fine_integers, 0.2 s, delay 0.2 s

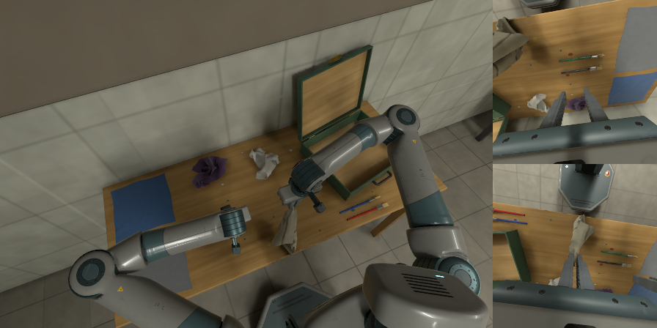R 451 -31 290, 11 0 -99, 0 100 0, 8. L 510 201 253, 45 -1 -89, 0 100 -1, 44. Base. Camera 139 231 1168, 52 -16 -84, -36 -93 -4
45056,-3095,29049,23,30274,1,768,50958,20120,25325,4,26789,-101,4382,0,0,0

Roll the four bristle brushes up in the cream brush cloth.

49834,-7995,20725,33,30939,53,607,50203,18720,23573,10,28399,-14,4382,-11,2,1
